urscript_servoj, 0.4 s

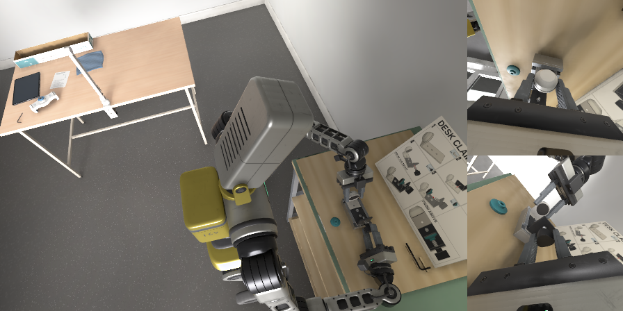R joints 10 20 -2 84 -77 79 -151, 450 -130 73, 20 98 -10, 40 1 92, 31. L joints 53 22 -59 95 -112 83 152, 446 -2 77, 1 -42 -91, 100 4 0, 44. Torso joints 458. Base. Camera 42 -331 1106, 0 52 -86, 97 -20 -11
servoj([0.1825, 0.3518, -0.0298, 1.4746, -1.3370, 1.3872, -2.6415]) # right
rq_move(182) # right
servoj([0.9326, 0.3795, -1.0340, 1.6507, -1.9503, 1.4572, 2.6511]) # left
rq_move(154) # left
set_torso([0.458])
set_base([0.000, 0.000, 0.0000])

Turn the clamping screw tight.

servoj([0.3110, 0.4419, -0.1658, 1.4244, -1.3553, 1.4667, -1.8305]) # right
rq_move(254) # right
rq_move(178) # left
set_base([0.000, 0.000, 0.0005])
